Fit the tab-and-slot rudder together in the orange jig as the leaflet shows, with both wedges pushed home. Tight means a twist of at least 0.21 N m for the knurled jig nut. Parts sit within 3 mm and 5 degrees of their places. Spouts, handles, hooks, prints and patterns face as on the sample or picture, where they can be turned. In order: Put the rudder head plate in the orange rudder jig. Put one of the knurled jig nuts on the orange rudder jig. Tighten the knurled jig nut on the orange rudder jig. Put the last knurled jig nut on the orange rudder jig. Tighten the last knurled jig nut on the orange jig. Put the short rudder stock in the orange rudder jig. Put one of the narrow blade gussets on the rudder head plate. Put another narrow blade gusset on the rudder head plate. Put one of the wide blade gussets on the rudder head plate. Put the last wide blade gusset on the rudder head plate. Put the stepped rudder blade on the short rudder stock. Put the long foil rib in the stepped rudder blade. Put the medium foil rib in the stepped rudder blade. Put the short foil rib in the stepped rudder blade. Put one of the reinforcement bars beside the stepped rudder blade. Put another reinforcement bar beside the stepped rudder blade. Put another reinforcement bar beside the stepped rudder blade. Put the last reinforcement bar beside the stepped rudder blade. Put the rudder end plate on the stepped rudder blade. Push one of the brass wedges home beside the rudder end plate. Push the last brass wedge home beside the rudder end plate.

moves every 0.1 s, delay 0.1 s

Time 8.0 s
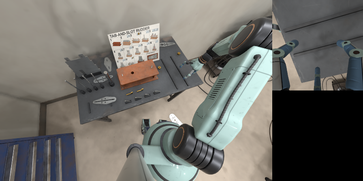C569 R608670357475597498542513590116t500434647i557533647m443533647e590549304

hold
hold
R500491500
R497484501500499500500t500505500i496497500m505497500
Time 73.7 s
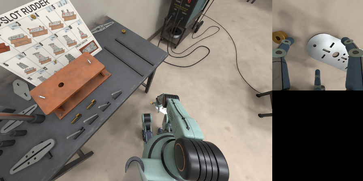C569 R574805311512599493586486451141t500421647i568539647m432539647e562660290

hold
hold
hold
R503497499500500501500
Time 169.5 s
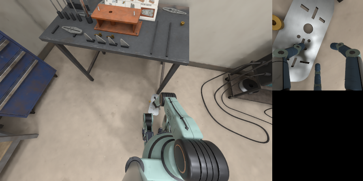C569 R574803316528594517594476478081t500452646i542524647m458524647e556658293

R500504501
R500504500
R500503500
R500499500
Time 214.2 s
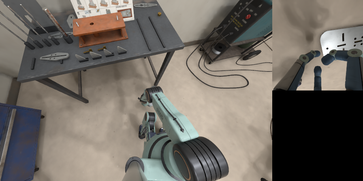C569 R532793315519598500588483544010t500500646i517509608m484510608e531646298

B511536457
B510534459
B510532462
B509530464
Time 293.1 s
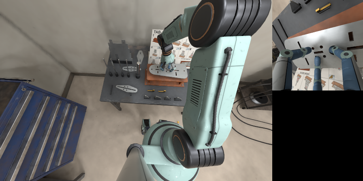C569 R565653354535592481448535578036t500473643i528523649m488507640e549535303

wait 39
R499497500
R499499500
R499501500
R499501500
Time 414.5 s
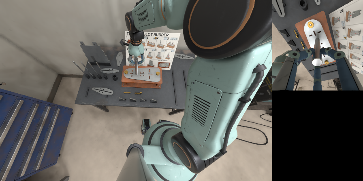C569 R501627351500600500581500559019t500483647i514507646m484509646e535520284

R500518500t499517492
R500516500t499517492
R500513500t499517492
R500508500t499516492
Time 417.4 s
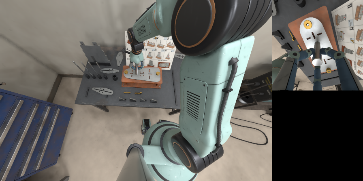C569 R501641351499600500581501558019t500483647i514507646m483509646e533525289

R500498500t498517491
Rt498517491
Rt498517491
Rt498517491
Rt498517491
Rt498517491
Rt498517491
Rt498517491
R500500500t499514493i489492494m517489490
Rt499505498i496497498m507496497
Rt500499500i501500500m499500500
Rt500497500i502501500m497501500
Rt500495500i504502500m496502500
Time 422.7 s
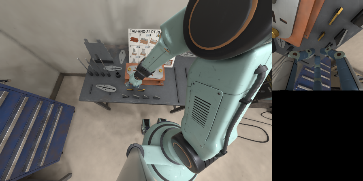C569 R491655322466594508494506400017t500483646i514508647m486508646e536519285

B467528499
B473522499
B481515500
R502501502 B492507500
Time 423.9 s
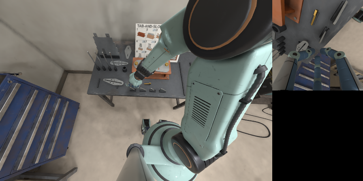C569 R491656322466594508494506400017t500483646i514508647m486508646e535519283

R501515498
R501522498
R501524499
R500520499
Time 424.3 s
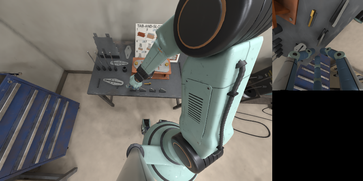C569 R492663321466594508494506400017t500483646i514508646m486508646e533523287

R500513500
R500506500
R501502500
hold
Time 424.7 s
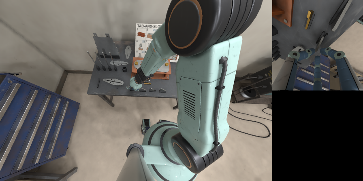C569 R492668321466594508494506400017t500483646i514508647m486508646e530527291

R500500500
hold
hold
R499500500
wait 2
R500500501
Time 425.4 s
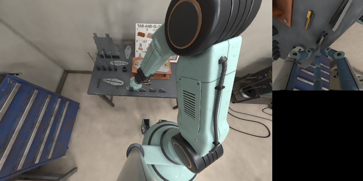C569 R492668321466594508494506400017t500483646i514508647m486508646e530527291

hold
R500500500
R500503500
R500509501
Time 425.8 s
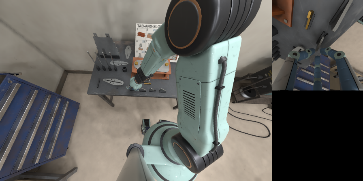C569 R492668321466594508494506400017t500483646i514508647m486508646e530527291

R500515502501501500500
R500519502
R500517501
R501514501
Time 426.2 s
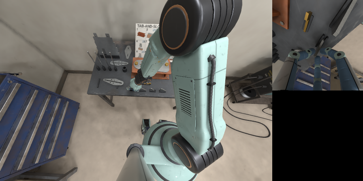C569 R492674321466594508493507400017t500483646i514508647m486508646e528531295

R501509501
hold
hold
hold
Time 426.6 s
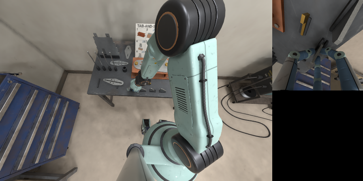C569 R492678321466594509493507400017t500483646i514508647m486508646e527535298

R500500500500500501500
Rt500505500i496498500m504498500
hold
Rt500505500i496497500m504498500
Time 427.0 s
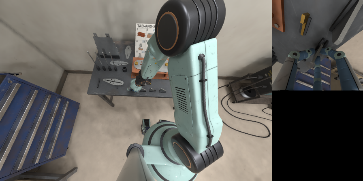C569 R492678321466594509493507400016t500484647i514508647m486508646e527535298

Rt500500499i495497500m501500500
Ri495496500m499500500
Rt500500499i494496499
Ri494495499
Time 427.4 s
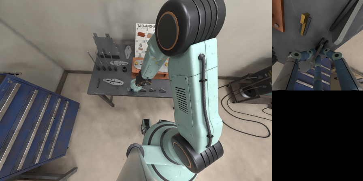C569 R492678321466594509493507400010t500486646i510507648m489507647e527535298

Rt500502499i495496497m504497498
Rt500506498i492494494m508495496
Rt500509496i489492491m512493493
Ri491492493m509494495
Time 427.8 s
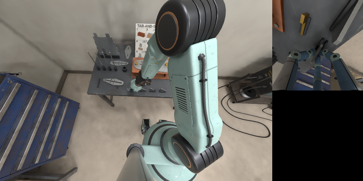C569 R492678321466594508493507400006t500486646i505506647m490506646e527535298

hold
Rt500508496i493492495m509494495
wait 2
R500490500501499500500t500509495i491491493m509494494
R500481501502497499500i490491493
R501481502504490498500
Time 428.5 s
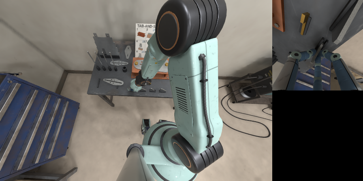C569 R492676321466593509494507400004t500487646i504505646m492505645e528534297

R502487503507482496500t500509496
R502488505510476495500
R502486506512471494500
R503485506513468493500
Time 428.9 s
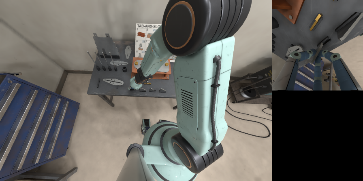C569 R493670323468594510518517403003t500487646i504505646m492505645e530528292

R503484506512467493500
R503485506512468492500
R503485506511468492500
R503485506511467492500
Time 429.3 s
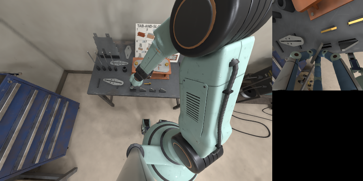C569 R494663326472595513563529428003t500487646i504505646m492505645e532524288

R503486506511468492500
R503485507510468491500
R503485507510467491500
R503485507509467491500
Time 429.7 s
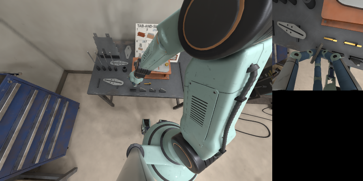C569 R495656329477596516592527471003t500487646i504505646m492505645e533520283

R503486506509467490500
R504486507509467490500
R504488508508468490500
R504491510507467490500
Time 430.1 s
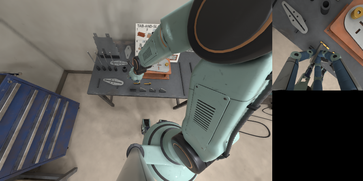C569 R496650332481596519596514522003t500487646i504505646m492505645e535517279

R505495513507467490500
R506498514507467490500
R506499515506468489500
R507500515506468489500
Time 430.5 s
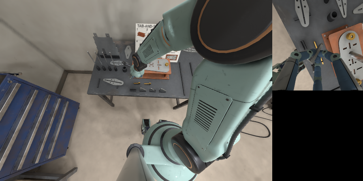C569 R499647337486597522574496567003t500487646i504505646m492505645e535517279

R507500515506468489500
R507500515505468489500
R506500515505467488500
R506500515505467488500
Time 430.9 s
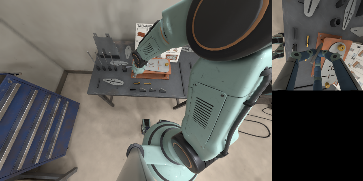C569 R502648344491597524532480593003t500487646i504505646m492505645e535518282

R506499515504467488500
R507499515503468488500
R507500515503468487500
R506500515503467487500
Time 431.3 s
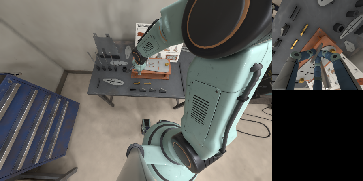C569 R505647351496596527480473594003t500487646i504505646m492505645e535520284

R506500515503467487500
R507500515502468486500
R507499515501468486500
R506499515501467486500
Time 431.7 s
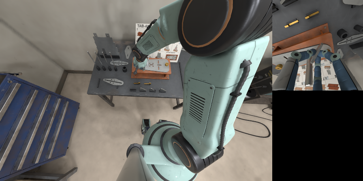C569 R508648357501596530433479571003t500487646i504505646m492505645e534522287

R506500515501468486500
R506500514500471487500
R505500513500473488500
R505503510500478490500
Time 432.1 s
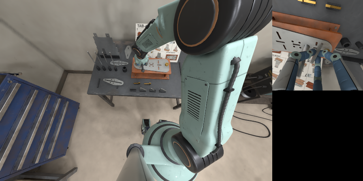C569 R510647364506595532405495532003t500487646i504505646m492505645e534525290

R503505508500484492500
R502510504500491495500
R500513501500496498500
R500509500
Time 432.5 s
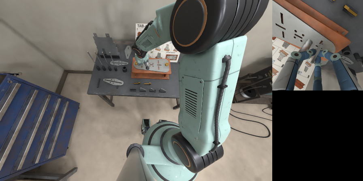C569 R512650367509594534400507507003t500487646i504505646m492505645e533527293

R500503500
hold
hold
hold
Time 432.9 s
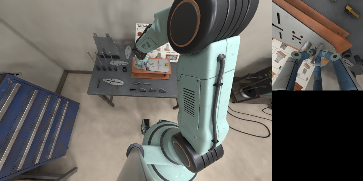C569 R512653367509594534400507506003t500487646i504505646m492505645e532529294

R499502500501499499500
R497504500502498497500
R497505500501498497500
R499505500
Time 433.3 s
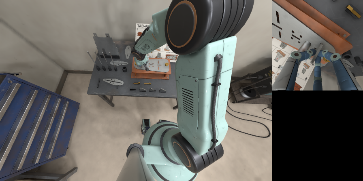C569 R511654367511593535401510504003t500487646i504505646m492505645e531529294

R500505500
R500504500
hold
hold
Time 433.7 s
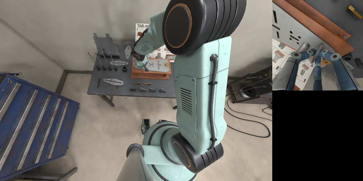C569 R511656367511593535401510504003t500487646i504505646m492505645e530530295

R500501500t500506497i493495495m506496496
Rt500501499i498499499m502499499
Rt500498500i501501500m499501500
Rt500496500i503502500m497502500
Rt500496500i504502500m497502500
hold
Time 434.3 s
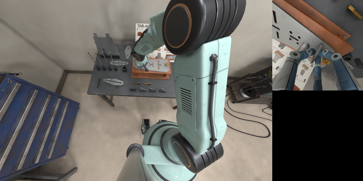C569 R511656367511593535401510504008t500484646i506507646m490506645e530531295

Rt500501500i506503500m498501500
Rt500501500i506502500m497501501
Ri506501500m497501501
Rt500499500i504500501
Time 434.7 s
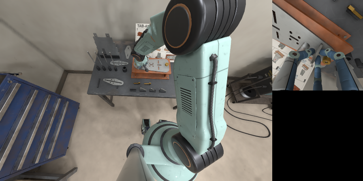C569 R511656367511593535401510504015t500483646i512509646m488508645e530531295

Rm498501501
hold
hold
R499490498
R499481495500501500500m501500500
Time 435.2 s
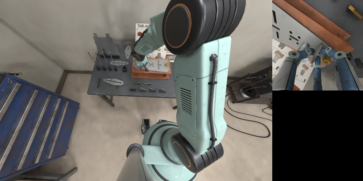C569 R511655367511593535401510504018t500483646i515509646m485508646e530531295

R501481490499505503500t500503499i495497498m505497498
R503488484498510507500t500499500i500499500m500499500
R507496477497517512500t500503499i496497498m504497498
R510503470495523515500t500500501i502501501m498501501
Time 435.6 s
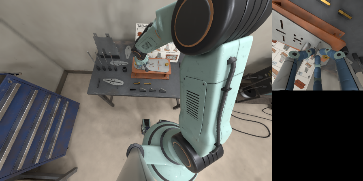C569 R512649362508594533401503515015t500483646i513507646m487507646e533525290

R511507467493527517500
R511508466491529517500
R512507465490529516500
R512507464489529516500
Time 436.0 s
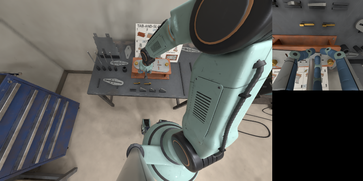C569 R516652347495598521417484554016t500484647i514508646m486508646e539520286

R512508464488530515500
R513509467487529513500
R516510471485529512500
R520513475484529512500
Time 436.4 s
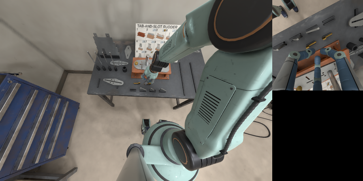C569 R522655332482598509452483586016t500484647i514508647m486508646e545518284

R523515480485528510500
R523514486486525508500
R519515489488519506500
R515516492490514504500
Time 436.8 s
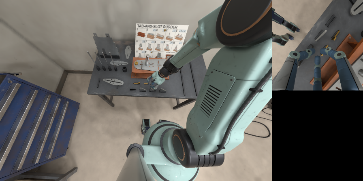C569 R531661323469595498491500600016t500484647i514508647m486508646e552521289

R509516495494508502500
R504515498498503501500
R501510500
hold
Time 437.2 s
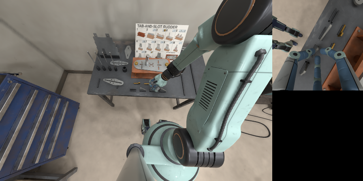C569 R535668321466594494501507600016t500484647i514508647m486508646e556526295

hold
hold
R499506500500501500500
R499513500
R499517500
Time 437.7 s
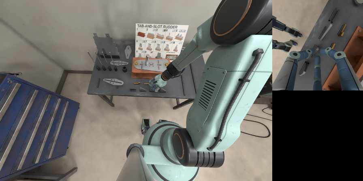C569 R534669322466594494502507600016t500484647i514508647m486508646e556528296

R499518500501500500500
R499516499501501500500
R499512499
R499506500
